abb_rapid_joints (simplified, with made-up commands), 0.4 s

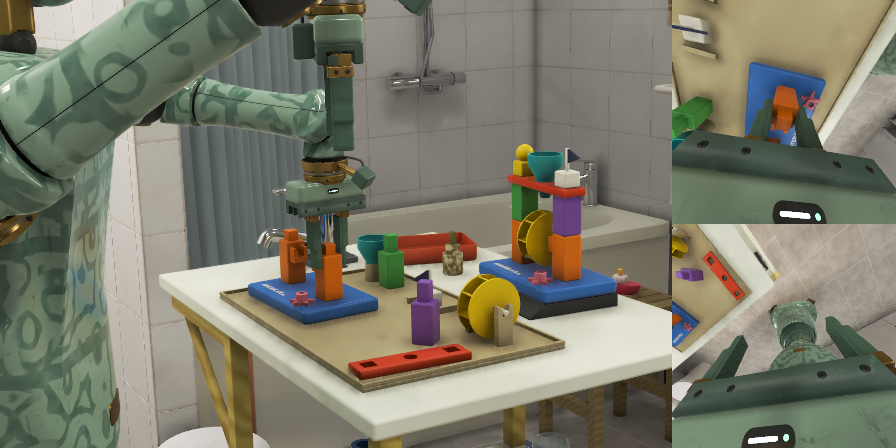R joints 132 10 -90 90 -97 117 -138, 411 14 340, 0 0 -100, 0 -100 0, 110. L joints 112 84 -110 108 118 -98 -10, 414 461 91, 0 1 -100, -90 -43 0, 30. Torso joints 280. Base. Camera 342 -1116 485, 5 98 -21, 100 -6 -4
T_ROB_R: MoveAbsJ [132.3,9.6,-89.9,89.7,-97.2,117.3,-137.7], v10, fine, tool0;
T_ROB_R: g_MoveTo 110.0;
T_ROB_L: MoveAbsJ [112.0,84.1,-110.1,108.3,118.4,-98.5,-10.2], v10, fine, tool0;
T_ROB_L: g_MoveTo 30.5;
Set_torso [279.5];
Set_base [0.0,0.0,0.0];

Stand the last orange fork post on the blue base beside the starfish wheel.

T_ROB_L: MoveAbsJ [111.9,84.2,-110.1,108.3,118.4,-98.4,-10.3], v10, fine, tool0;
T_ROB_L: g_MoveTo 50.5;
Set_base [0.1,-0.1,0.0];
